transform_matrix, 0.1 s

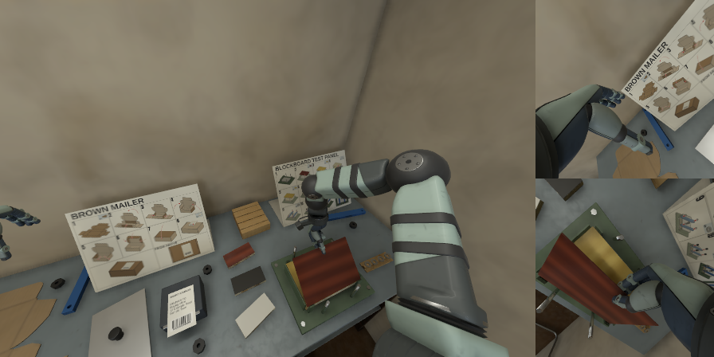R 381 -337 143, -75 -7 -65, 66 -12 -75, 0, tips 12 31 105, 20 43 105, 5 45 105, -8 37 46. L 581 404 359, 0 0 -100, -100 0 0, 81, tips 13 10 103, 18 -89 104, 3 -89 105, -11 -90 102. Base. Head -22 37. Camera 135 -33 717, 74 -30 -60, -38 -93 0
right matrix: 0.025 0.656 -0.754 0.381 0.990 -0.121 -0.071 -0.337 -0.138 -0.745 -0.653 0.143; gripper: 0.000; thumb: 0.012 0.031 0.105; index: 0.020 0.043 0.105; middle: 0.005 0.045 0.105; ring: -0.008 0.037 0.046
left matrix: 0.000 -1.000 -0.001 0.581 -1.000 0.000 0.000 0.404 0.000 0.001 -1.000 0.359; gripper: 0.081; thumb: 0.013 0.010 0.103; index: 0.018 -0.089 0.104; middle: 0.003 -0.089 0.105; ring: -0.011 -0.090 0.102
base: 0.000 0.000 0.000
head: -0.388 0.647

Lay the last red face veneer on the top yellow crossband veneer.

right matrix: 0.025 0.656 -0.755 0.381 0.990 -0.121 -0.072 -0.337 -0.139 -0.745 -0.652 0.143; gripper: 0.002; thumb: 0.012 0.030 0.105; index: 0.020 0.044 0.105; middle: 0.005 0.046 0.105
left matrix: 0.000 -1.000 -0.003 0.582 -1.000 0.000 -0.001 0.405 0.001 0.003 -1.000 0.358
